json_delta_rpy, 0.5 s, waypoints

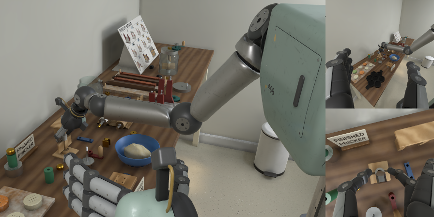R 683 -520 85, 42 -31 -85, -52 -85 5, 36, tips 0 -28 145, 23 102 130, 0 26 146, -23 97 134. L 439 224 504, 29 -95 -13, -95 -27 -11, 126, tips 0 76 145, 23 -74 147, 0 -74 147, -23 -74 147. Base. Camera 438 580 792, -10 -88 -47, -100 8 6

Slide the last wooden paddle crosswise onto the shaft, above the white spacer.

{"right": {"position": {"x": 0.3, "y": 0.5, "z": 21.2}, "thumb": {"thumb_x": 0.0, "thumb_y": -1.0, "thumb_z": 0.2}, "index": {"index_x": 0.0, "index_y": 1.6, "index_z": -2.0}, "middle": {"middle_x": 0.0, "middle_y": 0.7, "middle_z": -0.1}, "ring": {"ring_x": 0.0, "ring_y": 5.4, "ring_z": -5.1}}, "left": {"position": {"x": 0.2, "y": -0.1, "z": -0.1}}, "base": {"forward": 0.1, "left": 0.2, "turn_left": 0.0}}
